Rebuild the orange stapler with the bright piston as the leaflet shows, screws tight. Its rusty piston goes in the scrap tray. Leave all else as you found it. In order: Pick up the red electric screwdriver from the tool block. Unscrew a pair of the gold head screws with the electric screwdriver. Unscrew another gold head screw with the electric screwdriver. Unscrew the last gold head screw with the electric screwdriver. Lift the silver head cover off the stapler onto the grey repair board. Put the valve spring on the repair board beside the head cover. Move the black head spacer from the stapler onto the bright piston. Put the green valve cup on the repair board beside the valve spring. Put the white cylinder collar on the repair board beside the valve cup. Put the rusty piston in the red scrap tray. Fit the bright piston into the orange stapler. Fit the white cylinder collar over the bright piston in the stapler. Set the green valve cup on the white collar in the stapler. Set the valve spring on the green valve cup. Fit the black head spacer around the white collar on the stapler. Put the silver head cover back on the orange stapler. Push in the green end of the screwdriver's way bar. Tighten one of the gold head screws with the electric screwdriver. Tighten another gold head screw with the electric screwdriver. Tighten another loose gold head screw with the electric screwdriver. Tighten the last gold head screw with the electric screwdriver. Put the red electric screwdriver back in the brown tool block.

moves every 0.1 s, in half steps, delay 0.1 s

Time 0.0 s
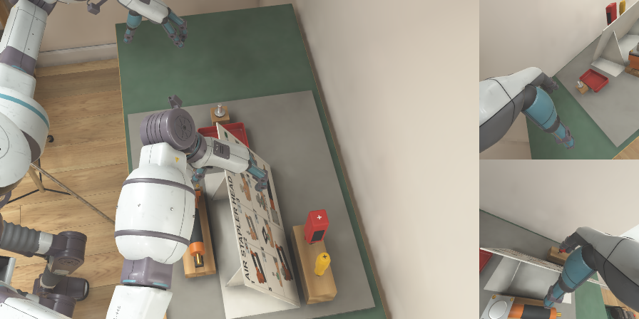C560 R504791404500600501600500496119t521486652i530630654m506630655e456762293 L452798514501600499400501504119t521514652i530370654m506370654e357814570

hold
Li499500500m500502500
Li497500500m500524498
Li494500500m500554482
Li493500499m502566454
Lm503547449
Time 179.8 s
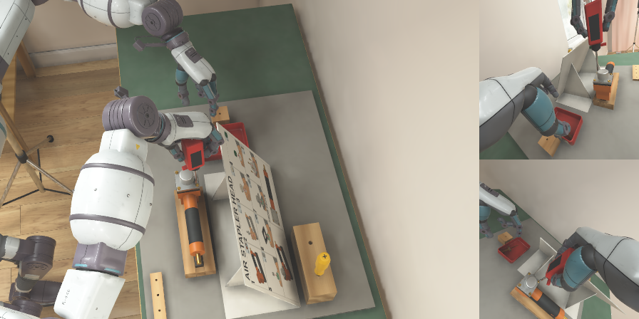C560 R483787420503600499593497537036t521529653i531584655m506586654e433758299 L483819476506593464419525552048t522489653i522396655m509446593e362791562

R500506500
R500506500
R500508500
R499512498
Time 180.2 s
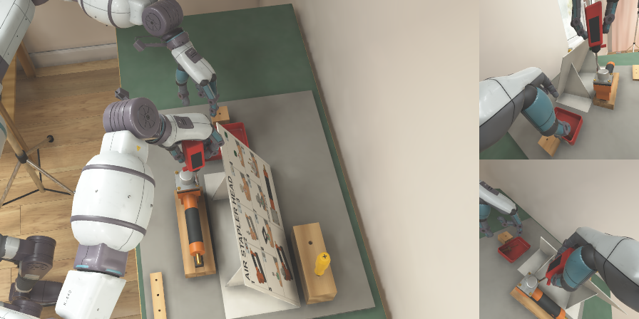C560 R483788420504600499593497537036t521529653i531584655m506586654e433759299 L483819476506593464419525552048t522489653i522396655m509446593e362791562

R500516500500500500500
R500518500
hold
hold
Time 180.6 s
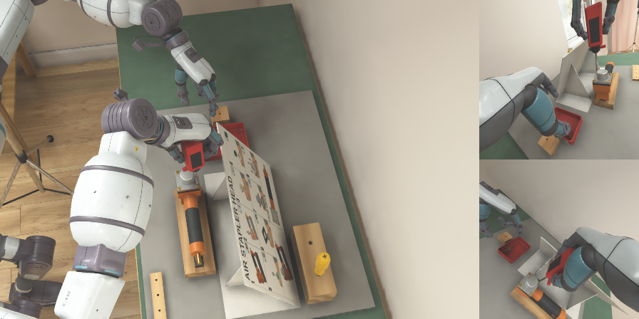C560 R483788420505600499593496537036t520529653i531584654m506586654e433759299 L483819476506593464419525552048t522489653i522396655m509446593e362791562

hold
Rt504537488i499476492
R502518499
hold
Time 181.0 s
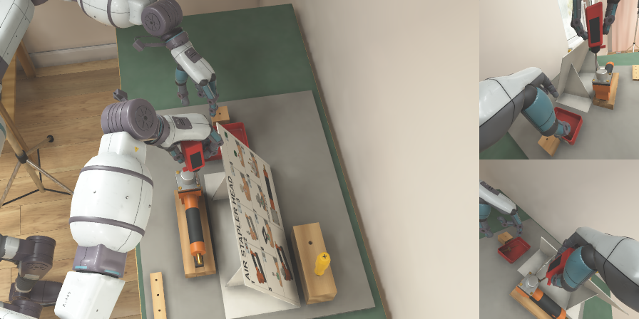C560 R483788420505600499593496538036t520529653i530584654m506586654e433759299 L483819476506593464419525552048t522489653i522396655m509446593e362791562

hold
hold
R503518498
hold
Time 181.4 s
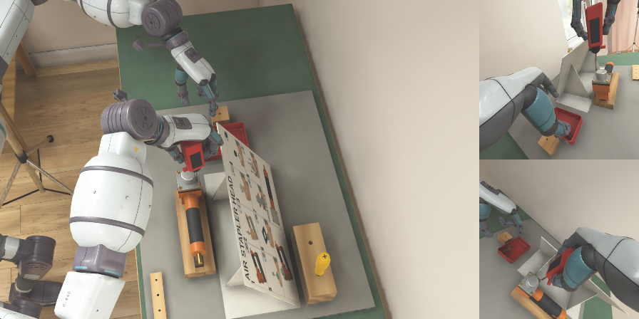C560 R483789420505600499593496538036t520529653i530584654m506586654e433759298 L483819476506593464419525552048t522489653i522396655m509446593e362791562

hold
R502518499
hold
R502518499
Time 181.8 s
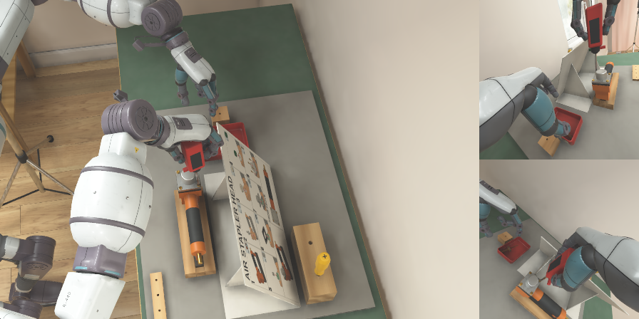C560 R483789420505600499593496538036t520529653i530584654m506585654e433760298 L483819476506593464419525552048t522489653i522396655m509446593e362791562

hold
hold
Rt505537487
R502516499
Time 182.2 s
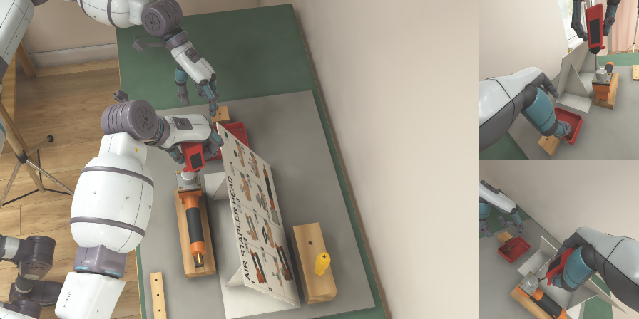C560 R483789420505600499593496538036t520529653i530584654m506585654e433760298 L483819476506593464419525552048t522489653i522396655m509446593e362791562

hold
R502516499
hold
hold
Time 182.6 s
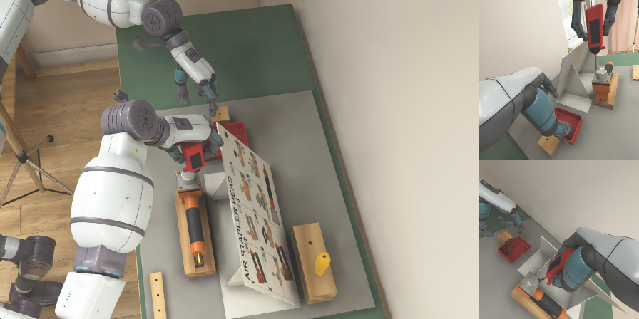C560 R483789420505600499593496538036t521528653i530583654m506585653e433760298 L483819476506593464419525552048t522489653i522396655m509446593e362791562

hold
hold
hold
hold
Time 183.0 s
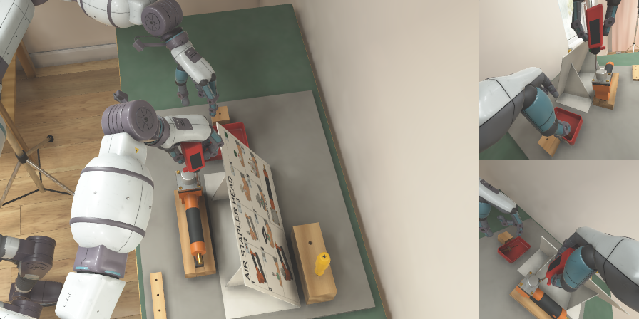C560 R483789420505600499593496538036t521528653i530583654m506585653e433760298 L483819476506593464419525552048t522489653i522396655m509446593e362791562

hold
hold
hold
hold
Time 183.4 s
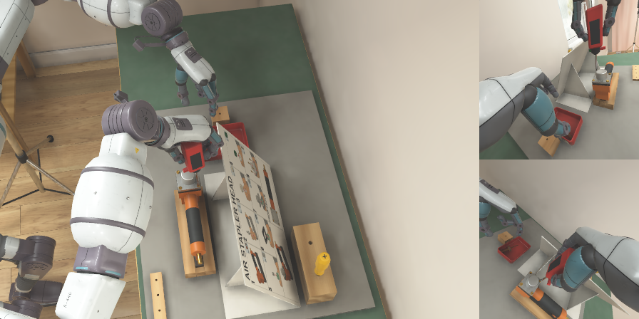C560 R483790420505600499592496538036t518528653i531583654m507586654e434760298 L483819476506593464419525552048t522489653i522396655m509446593e362791562

Rt510538488i499478493
hold
hold
hold
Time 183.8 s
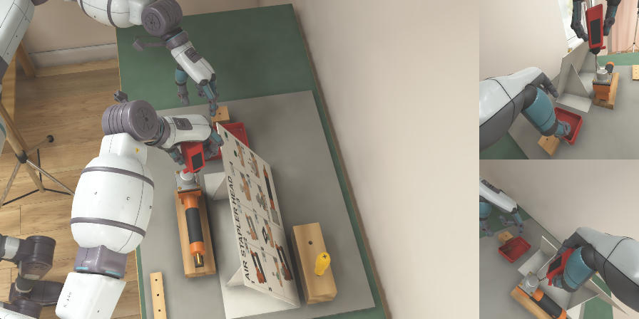C560 R483790420505600499592496538036t517528652i531582654m507586654e434760298 L483819476506593464419525552048t522489653i522396655m509446593e362791562

hold
Rt512538488m499484495
hold
Rt516538488i498479493
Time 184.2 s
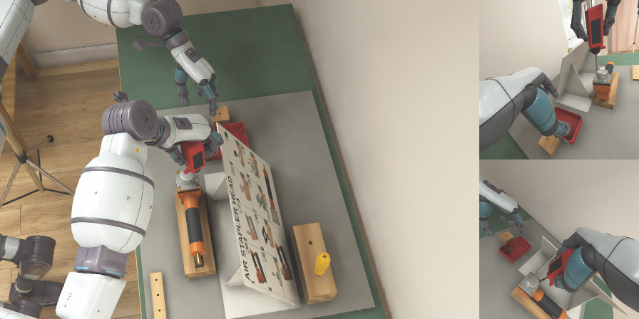C560 R483790421505600499592496539036t515528652i531582654m507587654e434760298 L483819476506593464419525552048t522489653i522396655m509446593e362791562

hold
hold
hold
hold
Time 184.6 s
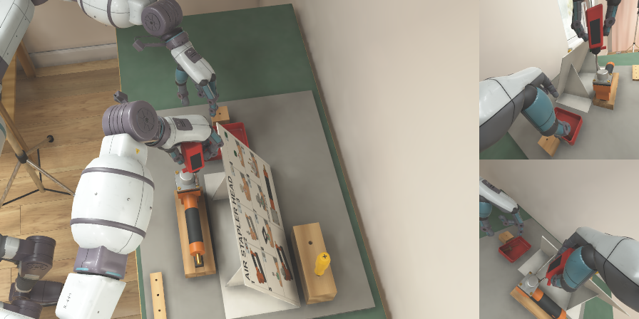C560 R483789420504600499592496538036t521528653i530583654m506585653e433760298 L483819476506593464419525552048t522489653i522396655m509446593e362791562

hold
hold
hold
hold
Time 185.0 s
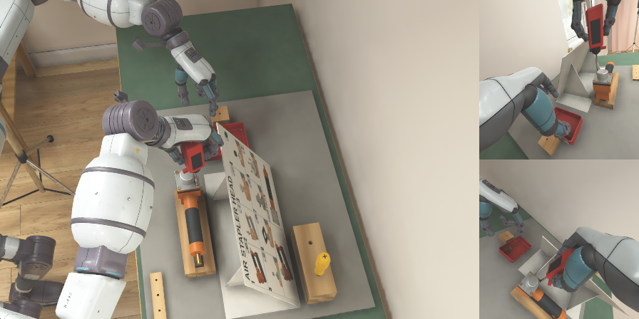C560 R483789420504600499592496539036t518528653i530582654m506586654e434760298 L483819476506593464419525552048t522489653i522396655m509446593e362791562

hold
Rt515539488
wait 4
Rt516539488
hold
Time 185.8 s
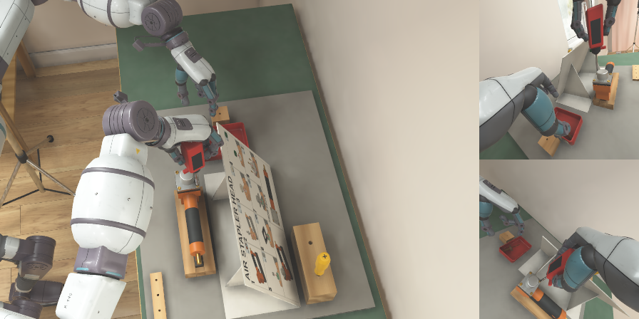C560 R483789420504600499592496539036t518528653i530582654m506586654e434760298 L483819476506593464419525552048t522489653i522396655m509446593e362791562

hold
hold
hold
Rt517539487
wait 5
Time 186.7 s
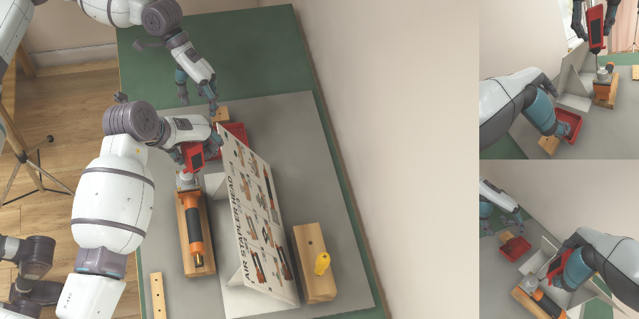C560 R483789420504600499592496539036t519528653i530582654m506586654e434760298 L483819476506593464419525552048t522489653i522396655m509446593e362791562

hold
R502506499498498501500
R502498499498488501500
R502492499500480500500e498508487
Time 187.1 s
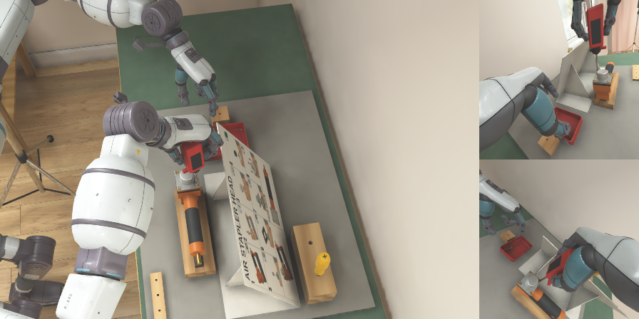C560 R483789420504600499590497543036t521527653i530582654m506585654e434760298 L483819476506593464419525552048t522489653i522396655m509446593e362791562

R500488500501474502500e498512484
R497488500501474502500e502516489
R498490501502474499500e502516489
R498490501502474499500t505540487i499476492m500490496
